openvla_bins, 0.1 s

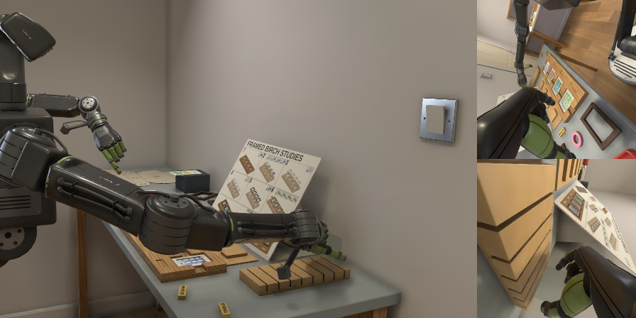R 224 225 1175, 76 44 48, -46 -16 88, 41, tips 15 8 125, 15 85 126, 6 43 69, -10 41 61, -22 40 55. L -396 27 1561, 38 87 31, -35 -17 92, 64, tips 15 7 124, 15 -100 125, 6 -44 75, -10 -40 66, -22 -39 59. Base. Camera 461, 3 -99 -16

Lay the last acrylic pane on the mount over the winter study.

126 122 126 126 127 131 68 128 128 128 128 128 128 128 128 128 128 128 128 128 128 128 128 128 128 128 128 128 169 128 128 128 128 128 128 128 128 128 128 128 128 128 128 128 128 128 128
